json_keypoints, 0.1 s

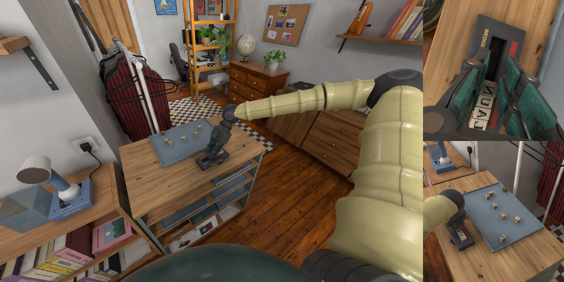R 649 -162 66, -3 40 -91, 94 32 12, 21. Camera 132 -23 612, 73 -20 -66, -26 -97 0
{"arm": {"points": [652.1, -210.6, 175.8, 629.9, -168.9, 63.6, 668.1, -155.7, 68.3]}}

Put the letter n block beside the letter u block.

{"arm": {"points": [652.9, -210.2, 173.7, 638.8, -165.6, 62.8, 657.6, -159.1, 64.8]}}
